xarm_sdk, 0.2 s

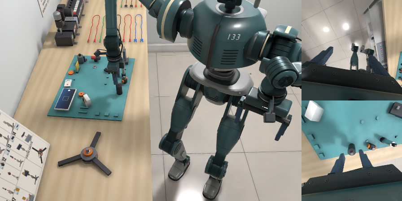R 196 -431 104, 0 1 -100, -89 -45 -1, 44. L 387 253 372, 0 0 -100, 0 -100 0, 110. Base. Camera 1003 269 1025, -59 -37 -71, -53 85 0
right.set_servo_cartesian([196.2, -431.2, 104.1, -179.5, 0.7, -63.5])
right.set_gripper_position(338)
left.set_servo_cartesian([386.9, 252.8, 372.5, -180.0, 0.0, 0.1])
left.set_gripper_position(850)
base.move(0.0, 0.0, 0.0)

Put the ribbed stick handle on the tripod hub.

right.set_servo_cartesian([195.8, -428.9, 94.1, -179.5, 0.2, -63.5])
